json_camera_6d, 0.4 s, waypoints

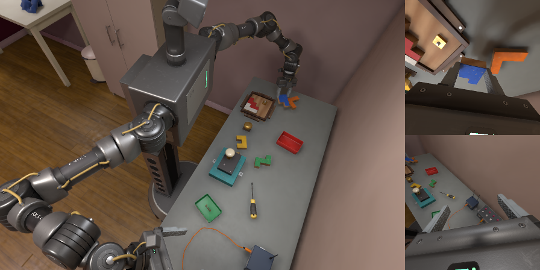R -33 298 602, 83 15 54, 39 53 -75, 110. L 512 -253 1493, -1 75 66, 99 -6 9, 55. Base. Camera 1173, 2 -56 -83
{"right": {"position": [-0.033, 0.298, 0.602], "rotation": [0.403, -0.833, -0.378, 0.393, 0.531, -0.751], "gripper": 0.110}, "left": {"position": [0.512, -0.253, 1.493], "rotation": [-0.106, -0.658, 0.745, 0.994, -0.062, 0.088], "gripper": 0.055}, "base": [0.000, 0.000, 0.000]}

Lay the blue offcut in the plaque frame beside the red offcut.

{"right": {"position": [-0.031, 0.297, 0.602], "rotation": [0.404, -0.833, -0.377, 0.394, 0.530, -0.751], "gripper": 0.110}, "left": {"position": [0.511, -0.254, 1.494], "rotation": [-0.107, -0.657, 0.746, 0.994, -0.062, 0.087], "gripper": 0.043}, "base": [0.000, 0.000, 0.157]}
